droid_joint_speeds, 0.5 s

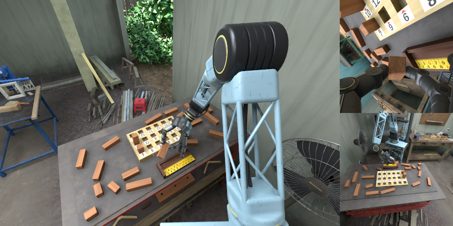R joints -7 31 -5 115 45 67 66, 547 205 153, -36 60 -71, -18 -79 -58, 25, tips 0 -24 175, 30 99 175, 0 24 177, -30 100 175. Torso joints 492. Base. Camera 25 202 823, 76 -1 -65, -2 -100 0

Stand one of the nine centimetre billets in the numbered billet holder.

[0.15, 0.09, 0.32, -0.17, -0.09, -0.08, -1.57, 0.93, 0.000, 0.000, 0.000, 0.000, -0.003, 0.001, 0.000, 0.000, 0.000, 0.000, 0.000, 0.000, 0.001, 0.000, 0.000, 0.000]
